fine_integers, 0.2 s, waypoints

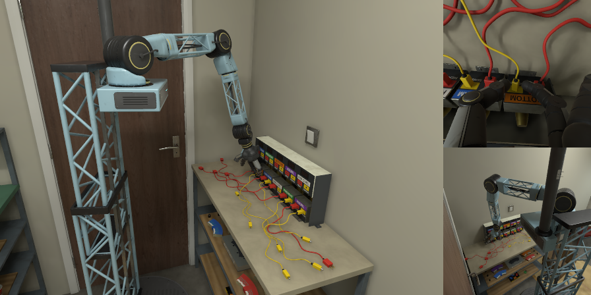R 655 348 67, 37 9 -93, -27 96 -2, 22, tips 0 -26 176, 30 126 156, 0 20 178, -30 126 156. Base. Camera 286 -1076 737, 11 94 -34, 99 -11 2
65452,34812,6664,-3809,27270,518,2175,0,-2553,17598,3034,12617,15563,0,1953,17840,-3034,12607,15561,0,0,0

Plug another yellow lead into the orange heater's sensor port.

65452,34812,6664,-3809,27270,495,2195,0,-2328,17599,3034,12553,15620,0,2145,17781,-3034,12507,15661,24,0,-3
